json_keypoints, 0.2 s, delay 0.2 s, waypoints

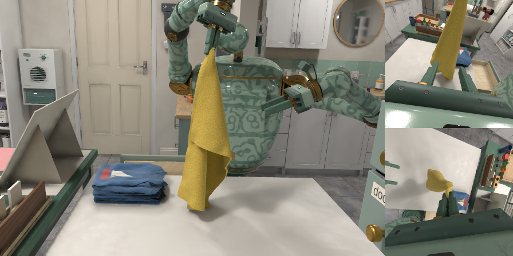R 533 0 1309, 36 -8 -93, 68 -66 32, 3. L 494 172 1149, 29 -87 -41, -95 -32 1, 50. Base. Camera 1472 258 1346, -92 -29 -26, -31 95 3
{"right": {"points": [489.5, 9.5, 1420.4, 524.9, 7.7, 1305.2, 540.4, -7.6, 1312.5]}, "left": {"points": [460.0, 275.6, 1198.4, 461.4, 160.6, 1149.7, 527.5, 182.7, 1149.3]}, "base": [0.0, 0.0, 0.000]}

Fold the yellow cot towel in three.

{"right": {"points": [485.4, 7.2, 1421.6, 523.4, 8.1, 1307.4, 533.9, -8.0, 1312.5]}, "left": {"points": [460.7, 275.7, 1199.6, 462.1, 160.8, 1150.5, 528.2, 182.7, 1150.6]}}
